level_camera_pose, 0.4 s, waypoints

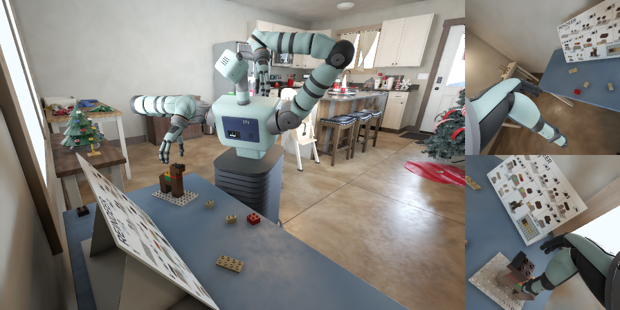R -214 285 756, 0 100 0, -52 0 -85, 69, tips 13 0 104, 20 81 105, 5 82 106. L 102 58 821, 0 100 0, -16 0 99, 81, tips 13 10 103, 18 -89 104, 3 -90 105. Base. Camera 1194, 0 34 94, 100 0 0
R446571439500600500448500415069t500500500i500500500m500500500 L526514455500600500484500599081t500500500i500500500m500500500 B500500500

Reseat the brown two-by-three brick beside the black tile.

R446572439499600500449500414056t500507500i500494500m500493500 L526514455500600500485499599081
